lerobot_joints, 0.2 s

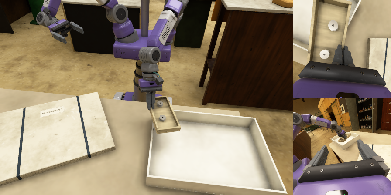R joints 45 18 -4 110 65 89 46, 403 -307 358, 52 85 -7, 84 -53 -15, 94. L joints -11 55 -1 75 133 -38 59, 648 106 167, 40 10 -91, 31 -95 4, 8. Torso joints 227. Camera 1249 134 763, -74 -6 -67, -11 99 3
{"right_j1.pos": 45.2, "right_j2.pos": 18.3, "right_j3.pos": -4.5, "right_j4.pos": 110.3, "right_j5.pos": 65.4, "right_j6.pos": 89.2, "right_j7.pos": 46.0, "right_grip.pos": 100, "left_j1.pos": -10.7, "left_j2.pos": 54.9, "left_j3.pos": -1.4, "left_j4.pos": 75.1, "left_j5.pos": 133.5, "left_j6.pos": -38.1, "left_j7.pos": 59.0, "left_grip.pos": 8, "t1.pos": 227.3}

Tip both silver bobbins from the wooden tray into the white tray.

{"right_j1.pos": 45.2, "right_j2.pos": 18.3, "right_j3.pos": -4.5, "right_j4.pos": 110.3, "right_j5.pos": 65.3, "right_j6.pos": 89.3, "right_j7.pos": 46.0, "right_grip.pos": 100, "left_j1.pos": -9.2, "left_j2.pos": 52.9, "left_j3.pos": -1.6, "left_j4.pos": 77.8, "left_j5.pos": 134.5, "left_j6.pos": -33.5, "left_j7.pos": 63.4, "left_grip.pos": 0, "t1.pos": 227.3}
